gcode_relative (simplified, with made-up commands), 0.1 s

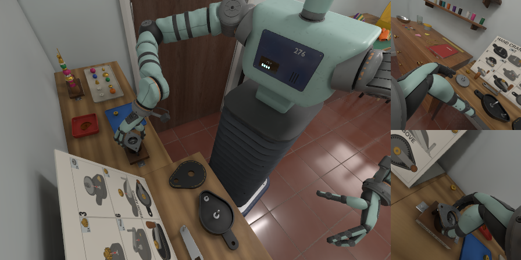R 522 -225 62, 0 0 -100, 97 -24 0, 52, tips 13 8 104, 20 72 105, 5 73 105. L 340 323 154, 54 -71 -45, -72 -67 19, 81, tips 13 10 103, 18 -89 104, 3 -89 105. Base. Camera 682 184 601, -50 -42 -76, -71 70 8

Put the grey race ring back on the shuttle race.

T1 G91 G1 X0.1 Y-0.3 Z-1.1 A0.0 B0.0 C0.0 S37.9
